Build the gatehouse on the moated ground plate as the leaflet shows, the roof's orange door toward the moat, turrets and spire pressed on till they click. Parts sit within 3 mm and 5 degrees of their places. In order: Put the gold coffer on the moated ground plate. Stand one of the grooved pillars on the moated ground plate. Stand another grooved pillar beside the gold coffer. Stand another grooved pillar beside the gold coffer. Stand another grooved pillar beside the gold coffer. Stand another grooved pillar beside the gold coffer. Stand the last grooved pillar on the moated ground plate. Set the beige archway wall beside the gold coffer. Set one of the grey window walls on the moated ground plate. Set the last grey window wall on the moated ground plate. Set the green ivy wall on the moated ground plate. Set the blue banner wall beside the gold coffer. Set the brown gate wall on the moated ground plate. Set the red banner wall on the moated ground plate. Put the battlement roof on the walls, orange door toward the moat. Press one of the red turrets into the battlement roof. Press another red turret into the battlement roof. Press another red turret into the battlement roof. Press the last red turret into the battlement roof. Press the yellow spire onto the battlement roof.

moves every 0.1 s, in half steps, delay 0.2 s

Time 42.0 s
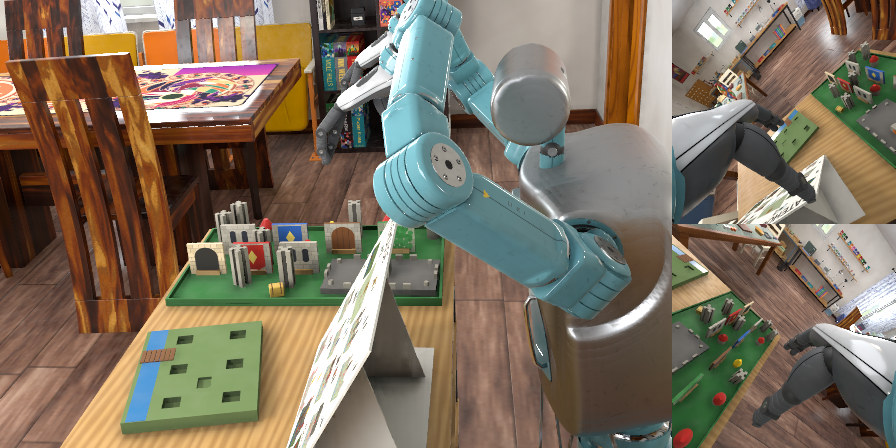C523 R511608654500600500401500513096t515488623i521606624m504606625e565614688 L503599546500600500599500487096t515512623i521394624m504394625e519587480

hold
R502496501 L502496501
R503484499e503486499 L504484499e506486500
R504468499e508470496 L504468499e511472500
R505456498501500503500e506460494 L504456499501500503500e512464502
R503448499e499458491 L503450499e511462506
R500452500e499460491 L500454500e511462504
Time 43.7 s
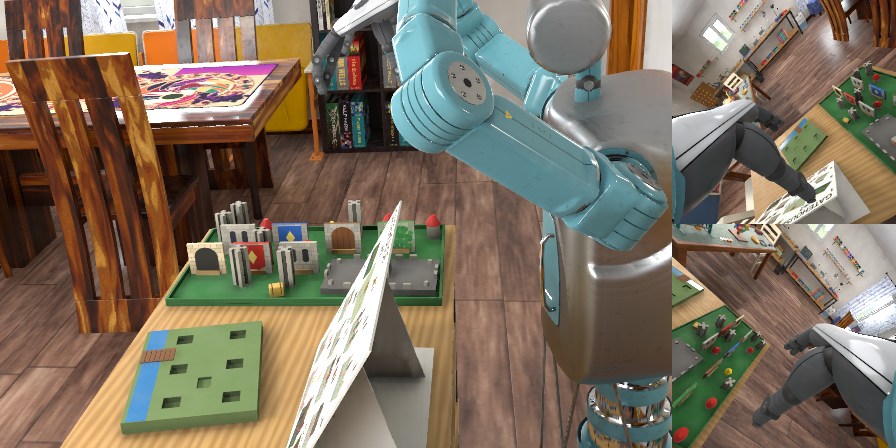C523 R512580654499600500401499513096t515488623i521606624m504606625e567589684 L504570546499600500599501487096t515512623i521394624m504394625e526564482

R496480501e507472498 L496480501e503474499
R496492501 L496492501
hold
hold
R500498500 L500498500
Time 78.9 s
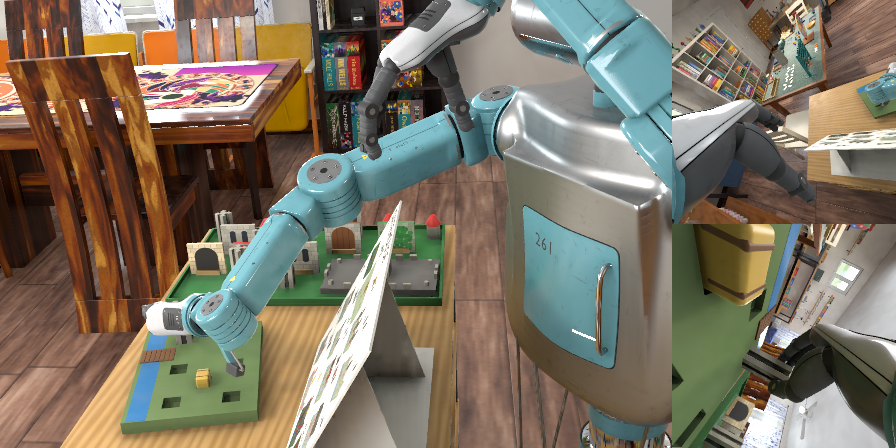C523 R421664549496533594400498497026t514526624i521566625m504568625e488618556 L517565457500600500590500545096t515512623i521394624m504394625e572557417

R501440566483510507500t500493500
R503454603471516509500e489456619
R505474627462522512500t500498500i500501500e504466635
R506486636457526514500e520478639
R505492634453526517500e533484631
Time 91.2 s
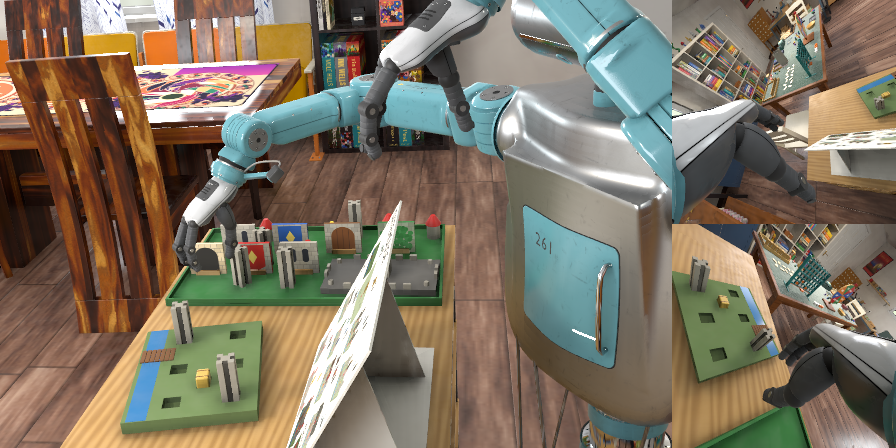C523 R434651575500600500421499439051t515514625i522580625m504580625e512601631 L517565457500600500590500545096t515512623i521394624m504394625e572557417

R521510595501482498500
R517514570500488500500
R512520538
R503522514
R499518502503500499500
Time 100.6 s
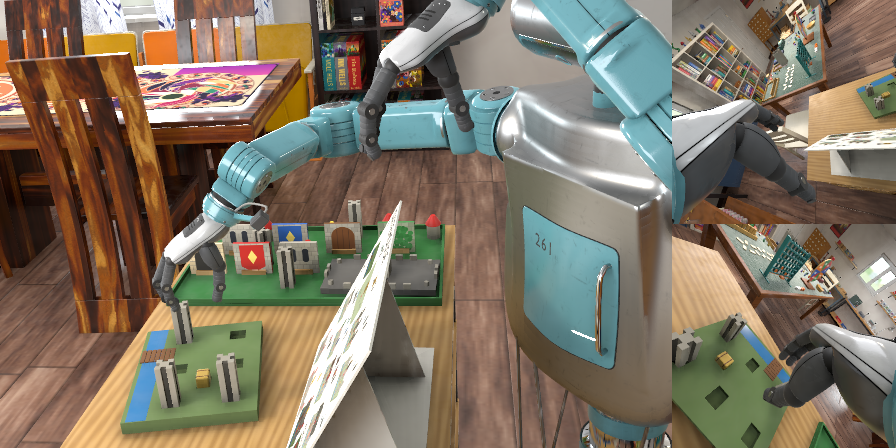C523 R433651538498600500404498471051t515514624i521580626m504580625e494607609 L517565457500600500590500545096t515512623i521394624m504394625e572557417

R552500625501460498500
R555502624501460498500
R557500625501458498500
R558500623501458498500
R560500622501458498500
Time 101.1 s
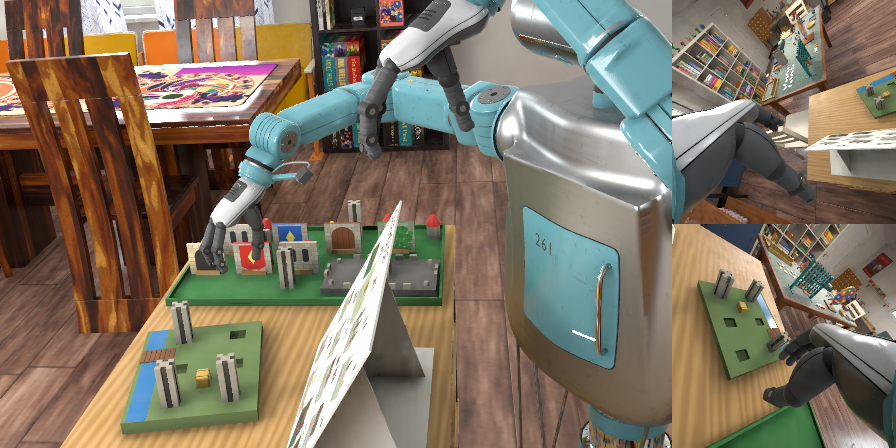C523 R447651572499600500421499439051t515514624i521580626m504580625e519600636 L517565457500600500590500545096t515512623i521394624m504394625e572557417

R563500621501458498500e575488527
R565500621498460499500e569496521
R568502618498460499500e557500514
R570504617501462498500
R571500615501464498500
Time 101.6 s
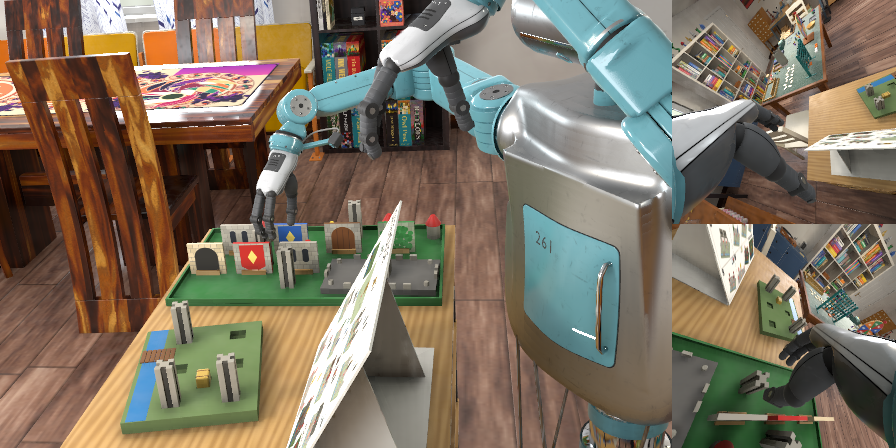C523 R463650604499600500450499414051t515514624i521580626m504580625e541594646 L517564457500600500590500545096t515512623i521394624m504394625e572557417

R575500615501464498500
R576502613501466498500
R576502608503470499500
R570504595503476499500
R559506577501482498500
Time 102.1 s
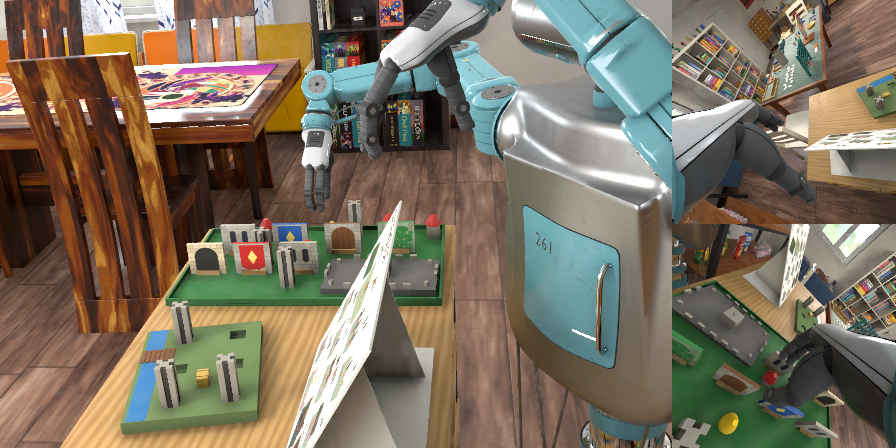C523 R482651634499600499481499402051t515514624i521580626m504580625e552594648 L517565457500600500590500545096t515512623i521394624m504394625e572557417

R539518550501490498500
R520526528
R508520513
R502510505
R500506500
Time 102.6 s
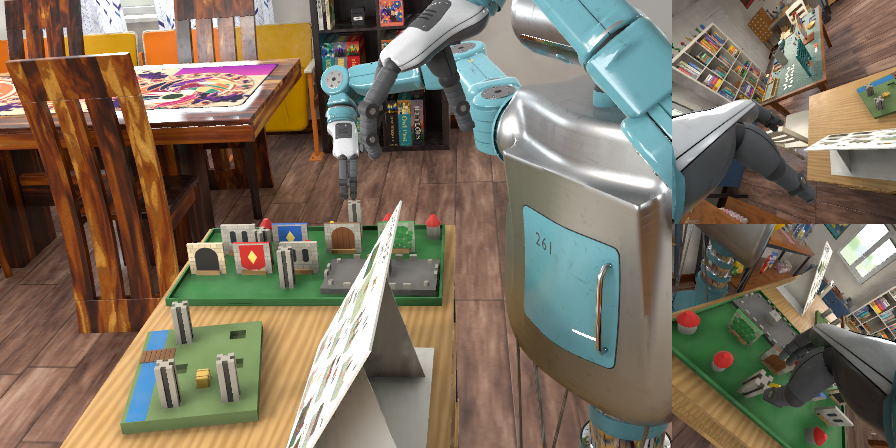C523 R495654652499600499494499400051t515514624i521580626m504580625e555595648 L517565457500600500590500545096t515512623i521394624m504394625e572557417

R500504500
R500504500
R500504500
hold
hold
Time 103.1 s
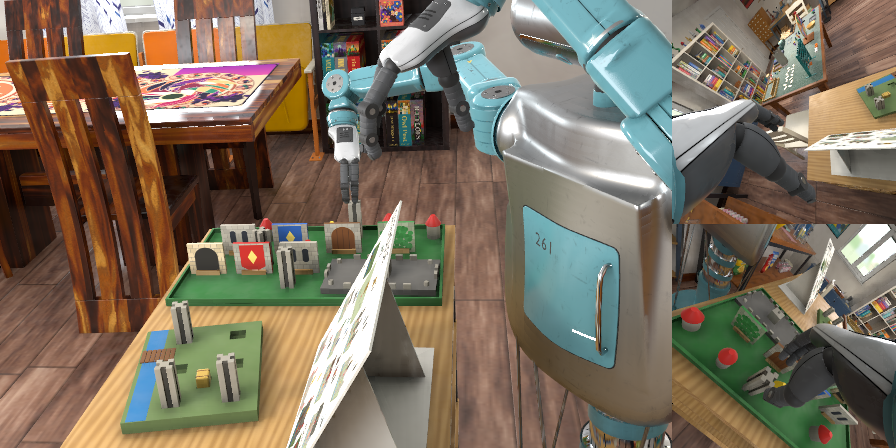C523 R496656652500600500494500400051t515514624i521580626m504580625e555595648 L517565457500600500590500545096t515512623i521394624m504394625e572557417

hold
R500520500t500507500i500494500m500495500
R500540500501498498500t500513500i500489500m500489500
R498544499t500513500i500488500m500488500
R500538500t500512500i500487500m500488500
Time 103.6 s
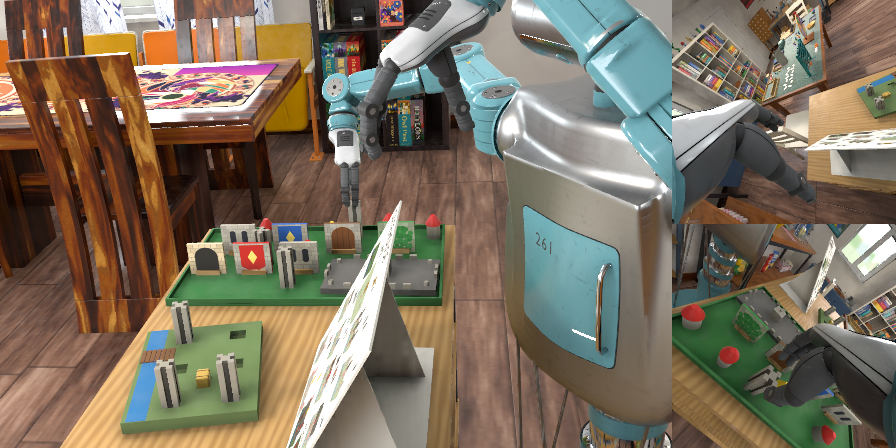C523 R496659652500600500494500400044t515518625i521577626m504577625e555596648 L517565457500600500590500545096t515512623i521394624m504394625e572557417

R500524500m500491500
R500510500t501503499i500497499m500499500
R500504500t501507497i500497498m501500499
Rt501511496i500495497m501499498
hold
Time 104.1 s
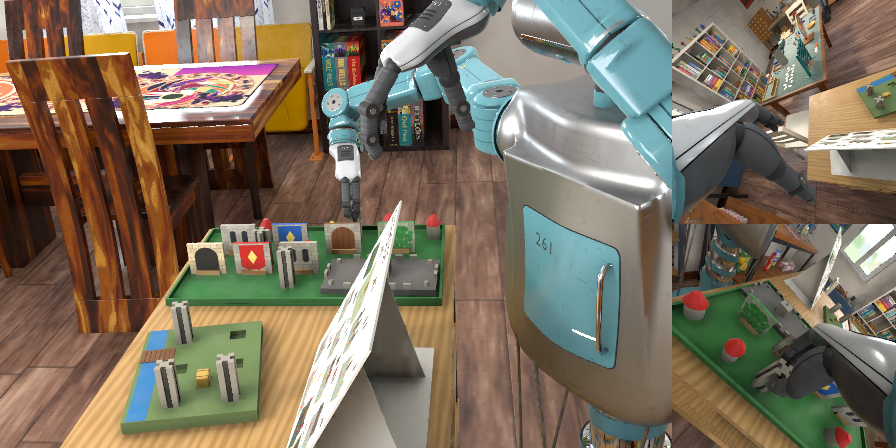C523 R496666652500600500495500400022t515528625i521565626m504566626e553598648 L517565456500600500590500545096t515512623i521394624m504394625e572557417

Rt501510498i500493499m500496499
hold
hold
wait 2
R500482500
R499458497
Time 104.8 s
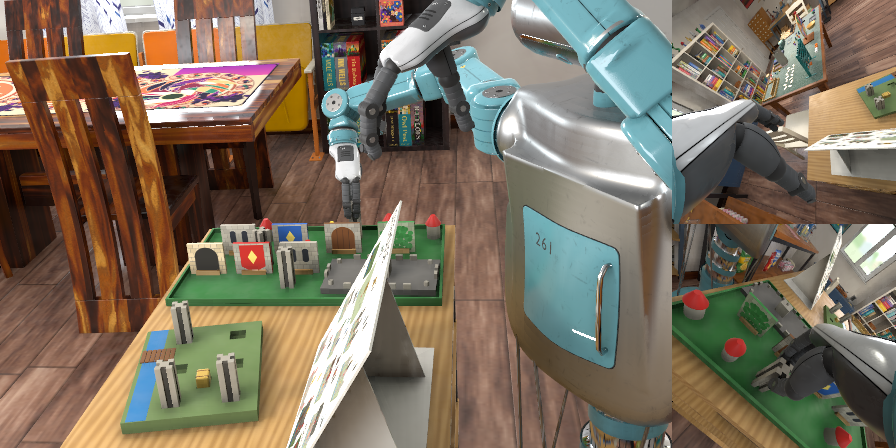C523 R496666652500600500495500400021t515530624i521565625m504566625e553598648 L517565457500600500590500545096t515512623i521394624m504394625e572557417

R493430483499500502500
R485412460
R471422428497500501500
R458444400
R451466384495498502500
